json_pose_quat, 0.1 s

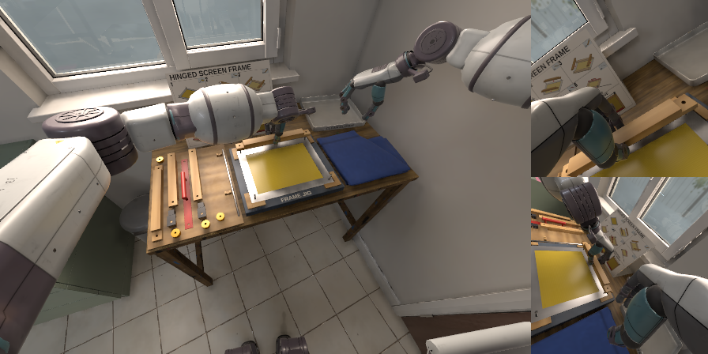R 728 -400 224, -1 0 -100, 68 74 -1, 50, tips 22 23 153, 30 93 155, 6 93 154. L 794 -127 85, 1 0 -100, -99 -17 -1, 24, tips 21 -33 153, 30 -77 155, 6 -78 154. Base. Head -8 54. Camera 186 -10 640, 59 -8 -80, -13 -99 0
{"right": {"position": [0.728, -0.400, 0.224], "rotation": [0.003, -0.363, -0.932, 0.003], "gripper": 0.050, "thumb": [0.022, 0.023, 0.153], "index": [0.030, 0.093, 0.155], "middle": [0.006, 0.093, 0.154]}, "left": {"position": [0.794, -0.127, 0.085], "rotation": [0.004, -0.764, 0.645, -0.002], "gripper": 0.024, "thumb": [0.021, -0.033, 0.153], "index": [0.030, -0.077, 0.155], "middle": [0.006, -0.078, 0.154]}, "base": [0.000, 0.000, 0.000], "head": [-0.134, 0.935]}

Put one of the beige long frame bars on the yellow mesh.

{"right": {"middle": [0.006, 0.094, 0.154]}, "left": {"position": [0.793, -0.127, 0.085], "gripper": 0.009, "thumb": [0.025, -0.064, 0.143], "index": [0.029, -0.056, 0.147], "middle": [0.006, -0.068, 0.150]}, "head": [-0.133, 0.935]}
